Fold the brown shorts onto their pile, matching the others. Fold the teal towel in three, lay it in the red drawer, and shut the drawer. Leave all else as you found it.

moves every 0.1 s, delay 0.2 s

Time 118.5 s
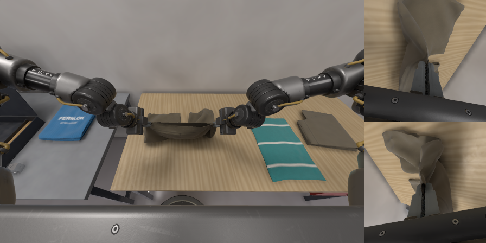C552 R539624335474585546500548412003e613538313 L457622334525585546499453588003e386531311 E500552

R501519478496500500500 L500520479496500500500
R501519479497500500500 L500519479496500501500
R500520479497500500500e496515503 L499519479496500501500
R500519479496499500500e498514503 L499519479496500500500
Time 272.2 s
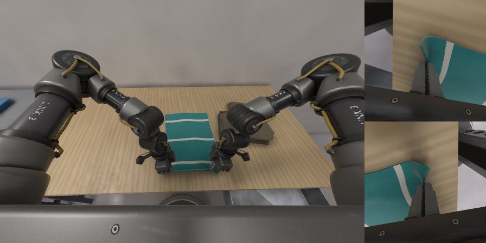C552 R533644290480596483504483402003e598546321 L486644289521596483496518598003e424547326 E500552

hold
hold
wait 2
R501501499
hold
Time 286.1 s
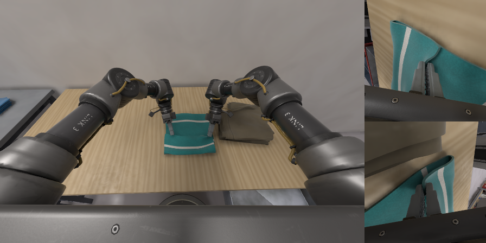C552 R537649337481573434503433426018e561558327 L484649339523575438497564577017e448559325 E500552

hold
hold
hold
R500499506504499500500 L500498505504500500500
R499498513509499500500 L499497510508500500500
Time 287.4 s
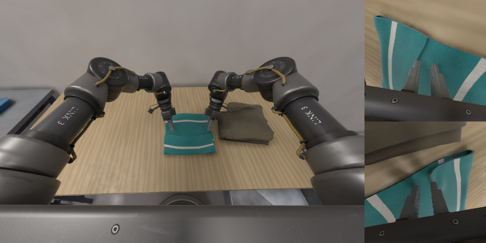C552 R537647347482586453503453412021e569552327 L484646347523586455497547588018e441552326 E500552

hold
hold
hold
hold
hold
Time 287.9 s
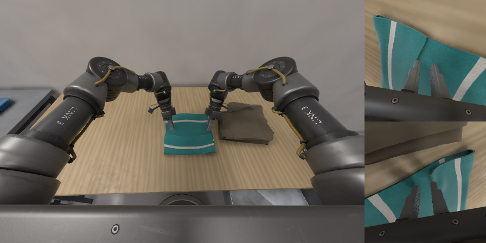C552 R537647347482586453503453412021e569552327 L484646347523586455497547588018e440552326 E500552

R501501499
hold
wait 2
R498494507506500501504 L499495506505501500507
R496488515511500501509 L499490513510501500512
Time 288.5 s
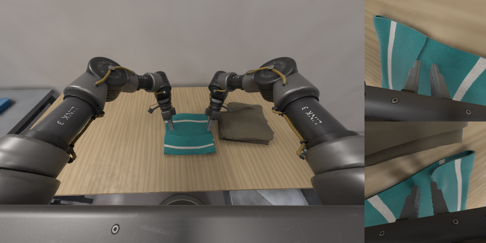C552 R537647347482586453503453412021e569552327 L484646347523586455497547588018e440552326 E500552

R495485518512500501500 L499487515512500501500
R495486518513500501505 L499488514512500501508
R495486518513501501500 L499488515513500500500
R495486519513501501505 L499488517513500500505
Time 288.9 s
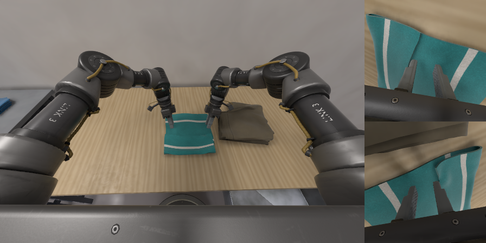C552 R535643353481592466504466406035e576546326 L483642352522592468497534594034e435546327 E500552

R493488525514500501500 L499489523514500501500
R492490531516500500505 L499491530516500501505
R491491534517500500500 L498492534517500500500
R492492531516500501500 L498492532516500500500
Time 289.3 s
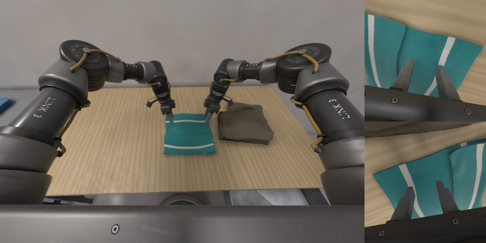C552 R532637363479597486504487401045e579542325 L483638361521597487497514599044e431540326 E500552

R494495519511500501500 L499494520510500500500
R498498506 L500497506504500500500
hold
hold
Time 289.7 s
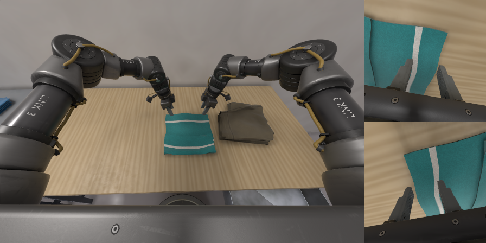C552 R529634373479598505504505400045e580541325 L482635372521598505497495600044e430538326 E500552

R500509503498500500503 L500509504499499500503
R500518507497500500500 L500518508497499500504
R500523509497500499500 L500522509497500500500
R500522509497500499500 L499522510497500500500
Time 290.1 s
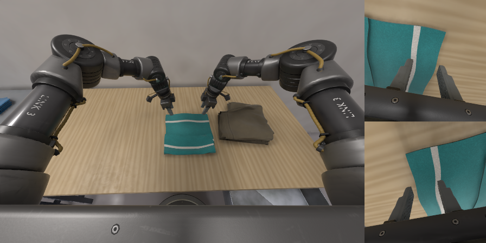C552 R530637375478598503504504400046e577544326 L482637373521598505496496600048e433542327 E500552

R500521508497500499500 L499521509497500500500
R500519507497500500500 L500518508498499500500
R500512504 L500511504499499500500e509517499
R500504502500500500503 L500504501
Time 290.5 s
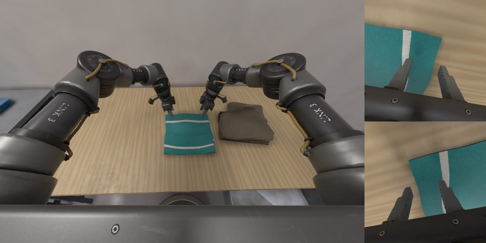C552 R529646378479598498504499400048e568552327 L482647377521598500496501600048e440551326 E500552

L499500500500500500500
hold
hold
hold
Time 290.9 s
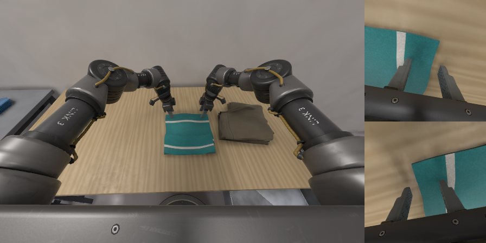C552 R530649379479598497504498400051e566554327 L482649378521598499496502600048e440554326 E500552

hold
hold
hold
R500502499 L500502500
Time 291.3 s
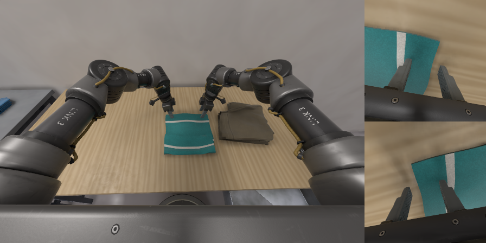C552 R530649379479598497504498400051e567554327 L482649378521598499496502600048e440554326 E500552

R500505499 L501504500
R499506500 L501506499
R499505500 L500506500500501500500
R500505500 L500505500
R500505500 L500504500
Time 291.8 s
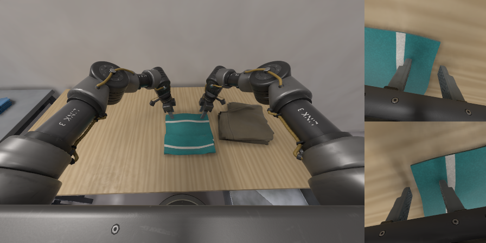C552 R529651379479598497504498400051e566555327 L482651378521598499496502600048e441556326 E500552

L500503499
hold
hold
L500500500
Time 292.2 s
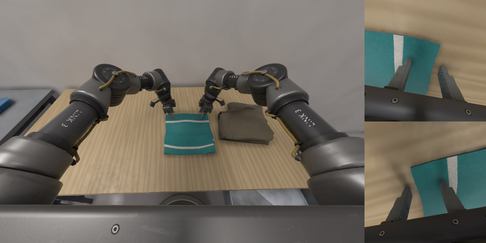C552 R529652379479598497504498400051e565556327 L482652378521598499496502600048e442557326 E500552

R500501500 L500501500
R500502500 L501502500
L501502500
R500501499500501500492 L500502500500500500494
R500501498 L500502498
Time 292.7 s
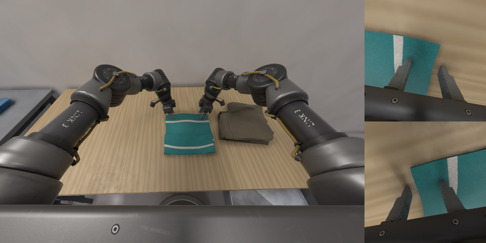C552 R529653379479598497504498400051e565557327 L482653378521598499496502600048e442557326 E500552

R500501497500500500485 L501502497501500500487
R500501497 L500502497
R500501497500500500490 L500502497500500500490
R500502497500500500490 L500502496500500500490
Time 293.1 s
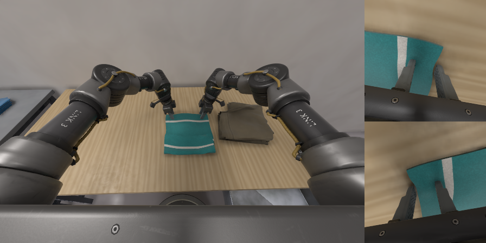C552 R529653378479598497503498400036e567556327 L482653377521598500497501600035e441557326 E500552

R500502497500500500494 L500502497500500500494
R500502496500500500500 L500502497
R500502497500500500492 L500502497500500500492
R500501497 L500502496
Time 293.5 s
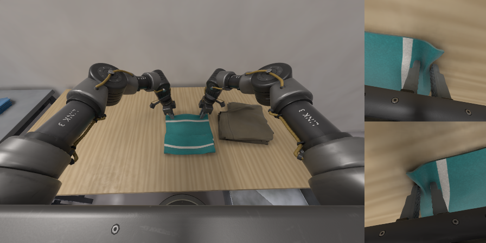C552 R529653376480598497503498400019e569556327 L482653375521598499496502600019e439556326 E500552

R500502497500500500496 L500502497500500500496
R500502496 L500502497
R500502496 L500502497
R500502496 L500502496
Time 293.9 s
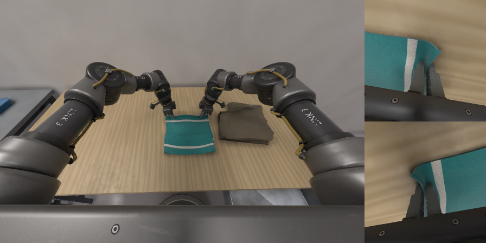C552 R529653375480598498503498400007e570555327 L483653374521598499497502600006e438556326 E500552

R500502497 L500502495
R500502498
hold
hold
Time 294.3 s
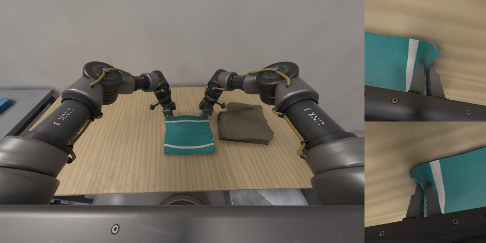C552 R529653374480598498503498400007e572555327 L483653372521598499496501600006e436555327 E500552

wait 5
R500500499 L500501500
R500499499 L500499500
hold
hold
hold
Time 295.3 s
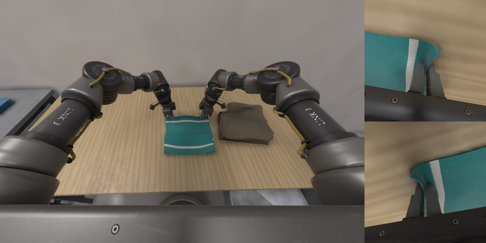C552 R529652373480598497503498400007e572555327 L483652372521598499496502600006e436555326 E500552

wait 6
R500495498503500500500 L500495497503500500500
R500489496506500500500 L501489494506500500500
R500485494508500501500 L501485493507500500500
R500486493507499501500 L501486493507500500500
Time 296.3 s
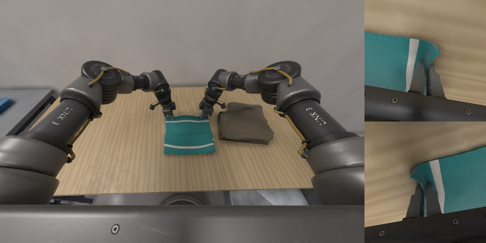C552 R529651373480598500503501400007e576552326 L483651371521598502496499600006e432552326 E500552

R501487494507499500500 L501487494507500500500
R500489495506500500500 L500489494506500500500
R500492497504500501500 L500492496504500500500
hold
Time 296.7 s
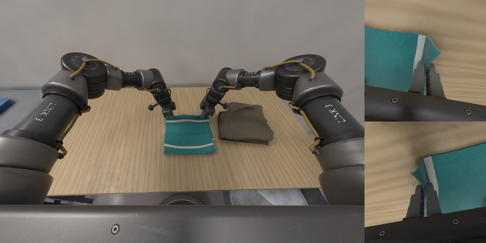C552 R529645370479597511504512401007e585548325 L483645369520597512497488599006e425547326 E500552

R500500500500500500500
hold
hold
hold
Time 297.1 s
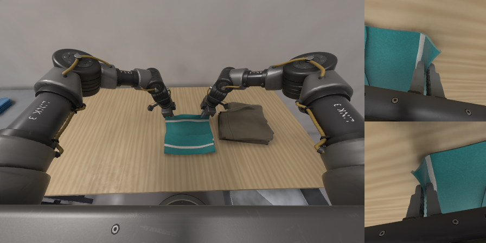C552 R529644370478597513504515401006e585547324 L483644368520597515496486599006e425547326 E500552

R500495493502500500500 L500495494502500500500
R500489488504500500500 L500489489504500500500
R500486486504500500500 L500486487505499500500
R500486486504500500500 L500487486505500500500
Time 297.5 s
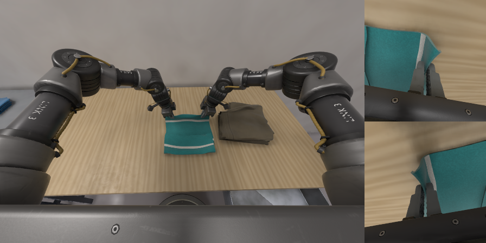C552 R529642368479597515504516401006e588546323 L483642366520597516496484599006e422545325 E500552

R500488486504500500500 L500488486504500500500
R501489486504500500500 L500488487504500500500e495487498
R500491484504500500500e509490496 L501491484504500500500
R501493480504500500500 L501494480504500501500
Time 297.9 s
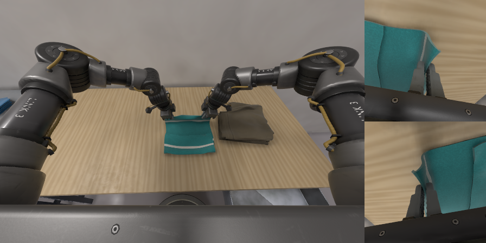C552 R529637362479595521504523403006e594542322 L483637360520595523496477597006e419540325 E500552

R501495478505500500500 L500495479505500501500
R501495479505500500500 L500495479505500500500
R501496479504500500500 L501496479504500500500
R500496480504500501500 L501497479504500500500
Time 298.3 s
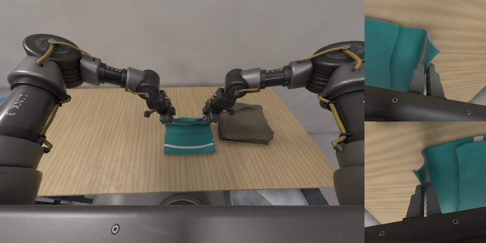C552 R530634354479594528504530405006e598539320 L483634352520593530496470595006e417537324 E500552

R500500481504500501500 L501500480504500500500
R501504482504500500500 L501503482504500500500
R501506482504500500500e498502501 L501505483504500500500
R500506483504500500500 L501506483504500500500
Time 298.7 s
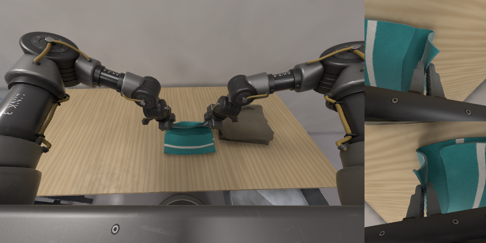C552 R530633345478591534503536407006e600540319 L484633343520591536496464593006e418537325 E500552

R500505483504500500500 L500506482504500501500e514501502
R501505483504500500500 L500506483504500501500e516501502
R501505483504500500500 L501505483504500500500
R500506483504500500500 L501506483504500500500
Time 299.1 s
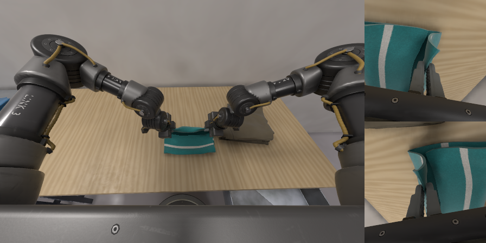C552 R531635337478589540503541409006e599541320 L484635336519589542496458591006e424538325 E500552

R500509483504500500500 L501508483504500500500
R500512483504500500500 L501511484504500500500
R501513483504500500500 L501513484504500501500
R501513483503500500500 L501514483504500501500
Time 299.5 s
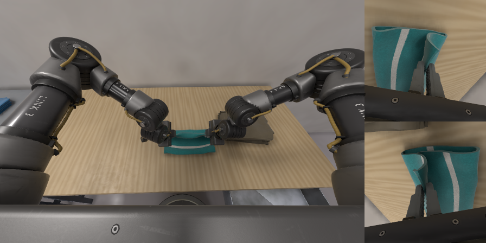C552 R531638330477586545503547412006e596546321 L485638328520586547496453588006e432542326 E500552

R500513484503500500500 L500513483504500500500
R501512485504500500500 L500512484503500500500
R500507490 L500507491
L500503497
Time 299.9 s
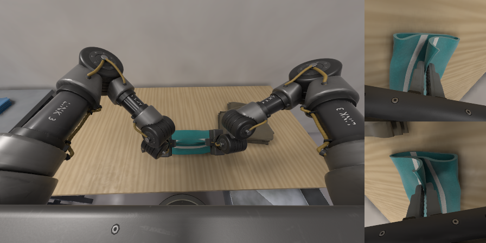C552 R531644323477584549503551414006e590553323 L485644321519584551496448585006e445548326 E500552

L500501500501500500500
L500500500
R500500500
hold
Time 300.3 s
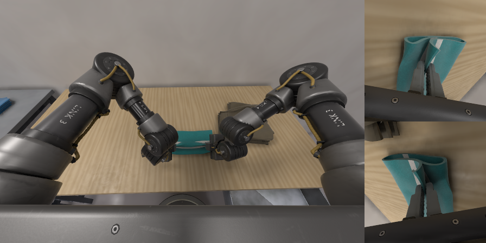C552 R531645321477583551503553415006e589554324 L485646320519583553496447585006e448549325 E500552

R500500500500500500516 L500500500500500500516
hold
hold
hold
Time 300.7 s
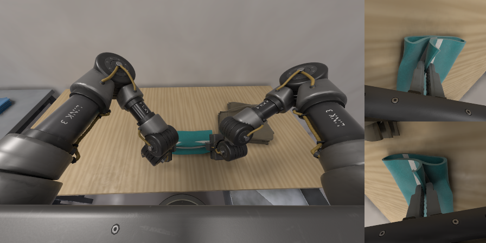C552 R531645321477583551503553415013e589554324 L485646320519583553496447585007e448549326 E500552

hold
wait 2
R500499493496500500500 L500498493496500500500
R500498487493500500500 L500497487492500501500
R500498484492500499500 L500497484491500500500
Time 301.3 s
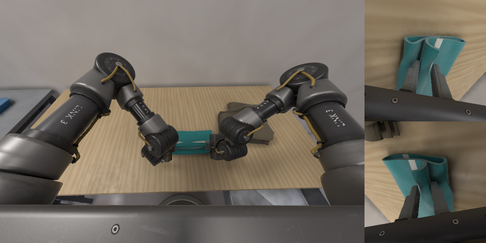C552 R531645321477584550503552415022e589553324 L485646319519583552496448585022e447548326 E500552

R500498484491500499500 L500497484490500500500e486492501
R500497484489500500500 L500497484488500500500
R501497483487500500503 L500497484487500500503
R501497483486500500500 L501497483486500499500
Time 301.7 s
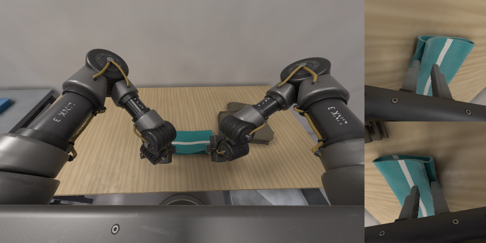C552 R531644314478590539503540409022e589549324 L485644313519590540497460592022e441545326 E500552

R501495485486499499509 L500495484486500499510
R503490494489499499500e513483495 L497490494489500500500
R505484505492500500507e519479492 L495484504492501500506
R508482509493500500500e522478490 L493482508494500499500
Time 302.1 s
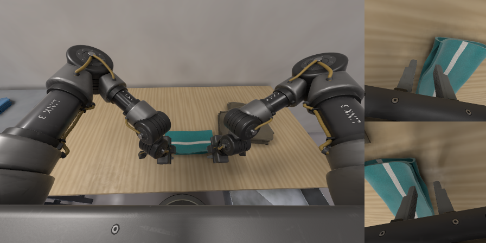C552 R532643308479596520504521402031e594544322 L485642306520596521496479598032e431543326 E500552

R508482509494500500507 L492482509494500499507
R507481510494500500500 L492482510494500500500
R507482511494500500507 L492483510494500500507
R510487516494500500500 L491487515494500500500
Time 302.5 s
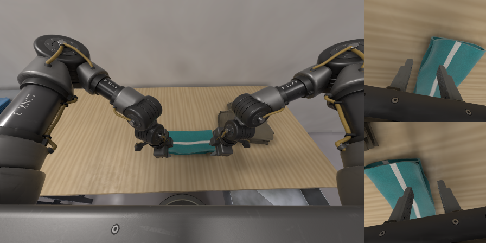C552 R535635312479597511504512401045e602535318 L482634310520597512496489599045e418536324 E500552

R511493520495500500508 L489492520495500500508
R511494524496500500500 L488494523495500500500
R509495522496500499500 L489495521496500500500e484494495
R506497513 L493497513
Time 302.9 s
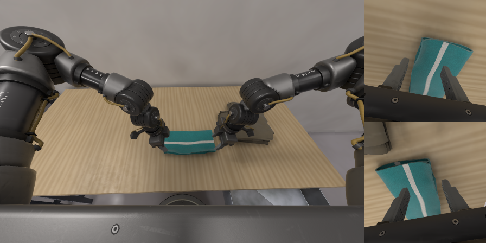C552 R539630319479598502504503400060e608532314 L477629317520598504497497600060e408533322 E500552

L497499504499500500500
hold
hold
L500500500
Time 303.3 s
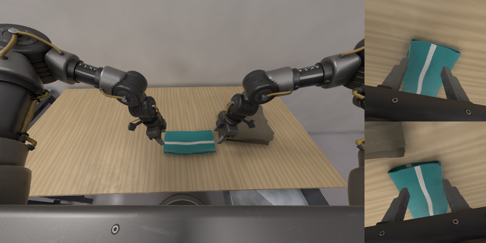C552 R541629324479598500504500400060e609531314 L475628321520598500497501600060e406532321 E500552

hold
R499500501
hold
hold
hold
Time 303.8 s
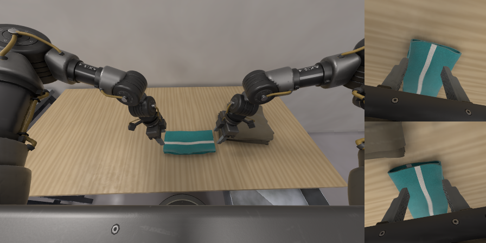C552 R541629324479598500504501400060e609531314 L475628321520598500497500600060e406532321 E500552

R500501500500500499500 L500500500502507500500
R499501501 L500501501504515500500
R499501501500500498500 L500501501504519500500
R499501501500500498500 L500501501504519500500
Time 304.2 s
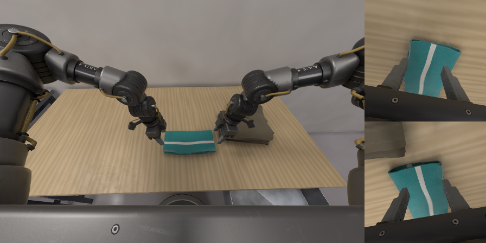C552 R541629324480598500504501400060e608531314 L475629322520598501508497600060e406532321 E500552

R499501501500500498500 L501501501504518500500
R499502501500500498500 L501501501504518500500
R499502501500501498500 L501501501504518500500e502497500
R499501501500501498500 L500501501504518500500
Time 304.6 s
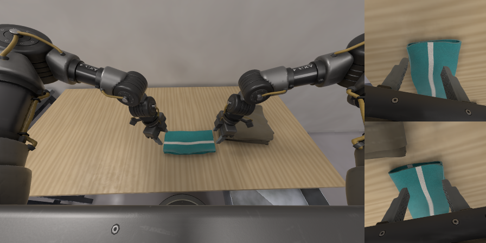C552 R540630325483599500504500400060e605531316 L475629322521598501535492593060e407532321 E500552

R500501501500500498500 L500501501504518500500
R499501501500500498500 L500501501504518500500
R499502500500500498500 L501501501504518500500
R499502500500500497500 L501501501504518500500
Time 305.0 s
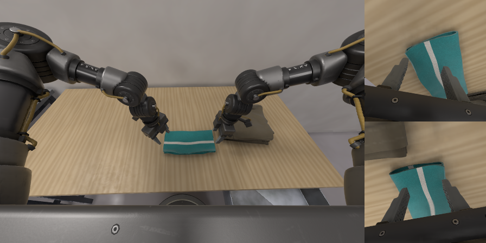C552 R540630325486599500503500400060e602531317 L475629323521598501559486579060e407531321 E500552

R499501501 L500501501504518500500
R499501501500500498500 L500501501504518500500e501497500
R500501501500500498500 L501501501504518500500
R500502501500500498500 L501500501504518500500
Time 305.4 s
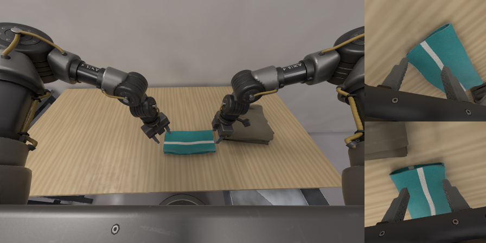C552 R540631325490599500503500400060e599530318 L476630323521598501579482559060e408531321 E500552

R499502501500500498500 L500501500504518500500
R499501501500500498500 L500501501504518500500
R499501501500500498500e492496502 L500501501504518500500
R499501501500500498500 L501501501504518499500
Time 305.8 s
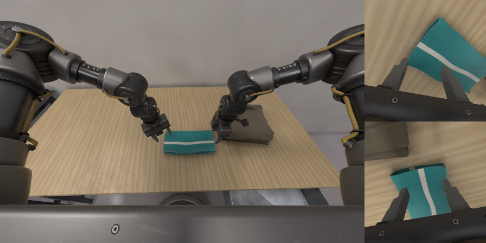C552 R539632326493600500504500400060e596531319 L476631324521598501592479534060e408531321 E500552

R499501500500500498500 L501501500504518499500e501498500
R499501501500500497500 L500501500504518500500
R499503501 L501502501504518500500
R499504501500500498500 L502504502504518500500
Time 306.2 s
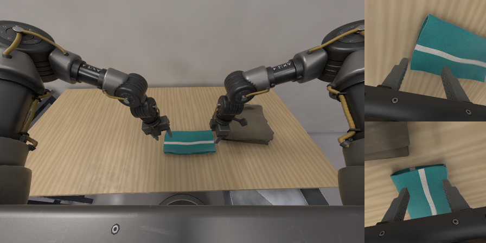C552 R539633326496600500503500400060e593530320 L476632324522597501597478506060e408531321 E500552

R498503501500500498500 L502504502505518500500
R498503501500500498500 L502503502505518500500
R498504501500500498500 L501503501505518500500
R498504501500500498500 L502504501504518500500
